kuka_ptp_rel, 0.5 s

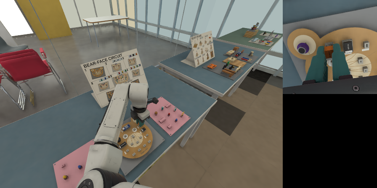R joints -44 57 85 95 -58 -97 -137, 782 -72 54, 0 0 -100, -100 0 0, 14. Torso joints 456. Base. Camera 507 143 583, 57 -47 -67, -63 -78 0

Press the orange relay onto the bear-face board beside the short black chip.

PTP_REL {A1 -0.04, A2 -0.75, A3 0.43, A4 -0.85, A5 0.83, A6 0.80, A7 0.60}
GRIP(0.2)
